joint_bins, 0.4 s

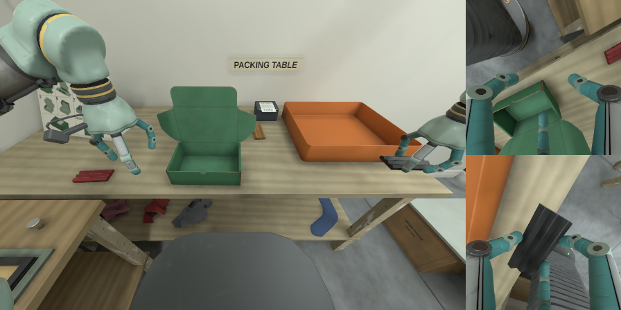R joints 125 74 -112 87 -126 127 -31, 428 -530 130, 1 0 -100, -100 3 -1, 60, tips 0 -45 146, 28 19 144, -28 19 145. L joints 106 51 -74 115 -124 143 103, 399 252 191, 0 0 -100, 0 100 0, 89, tips 0 52 147, 46 -26 147, -45 -26 147. Torso joints 196. Base. Head 0 42. Camera 108 -2 458, 74 0 -67, 0 -100 0

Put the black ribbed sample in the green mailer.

108 112 158 192 150 115 233 80 128 128 128 129 127 128 127 128 128 128 128 128 128 128 128 128 160 128 128 128 128 128 128 128 128 128 128 128 128 128 128 128
